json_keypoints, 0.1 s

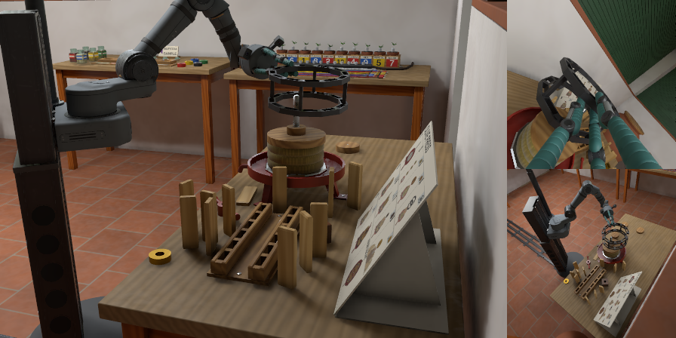R 593 -166 334, 18 -98 -3, 1 -3 100, 23. Base. Camera 12 -1556 556, 30 90 -32, 95 -33 -2
{"arm": {"points": [571.9, -47.5, 338.6, 592.8, -164.8, 312.9, 593.0, -166.3, 355.9]}, "base": [0.0, 0.0, 0.000]}

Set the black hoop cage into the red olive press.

{"arm": {"points": [556.0, -42.1, 298.6, 572.8, -160.8, 282.9, 572.9, -161.1, 311.8]}, "base": [-0.1, 0.1, 0.000]}
